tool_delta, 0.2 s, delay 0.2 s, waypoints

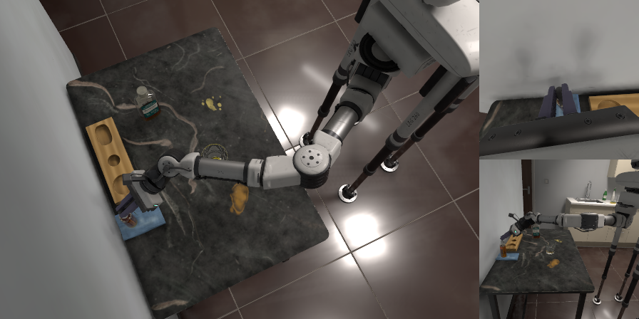R -311 1207 278, -68 58 -45, -55 0 84, 12. Base. Camera 2102, 2 94 34, 100 -2 0

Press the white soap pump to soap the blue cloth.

R481500514500496500488 B500501500
